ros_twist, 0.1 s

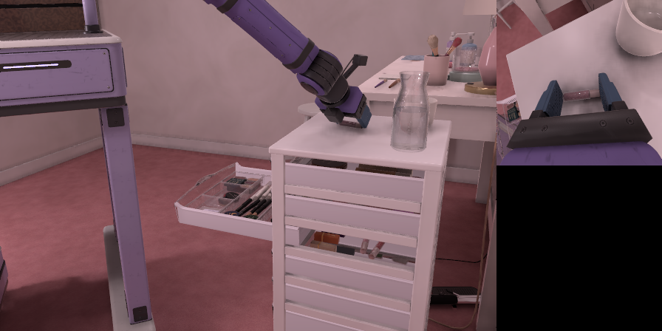R 461 790 261, -37 68 -64, 88 48 0, 60. Camera 1372 211 504, -89 31 -32, 33 94 -3

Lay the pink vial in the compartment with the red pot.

twist: {linear: {x: -0.025, y: -0.020, z: 0.109}, angular: {x: -0.07, y: -0.05, z: -0.08}}
gripper: {position: 0.057}
